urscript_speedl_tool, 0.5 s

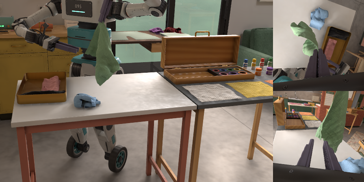R -325 402 1714, 97 24 -10, -11 1 -99, 28. L -170 221 1624, -31 95 -10, -75 -31 -58, 2. Base. Camera 618, 1 35 94, 100 -3 0

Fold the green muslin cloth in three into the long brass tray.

speedl(in_tool([0.011, 0.000, 0.092, 0.15, 0.06, -0.04]), a=5) # right
rq_move(200) # right
speedl(in_tool([0.000, 0.000, 0.000, 0.00, 0.00, 0.00]), a=5) # left
rq_move(255) # left
set_base([0.000, 0.000, 0.000])
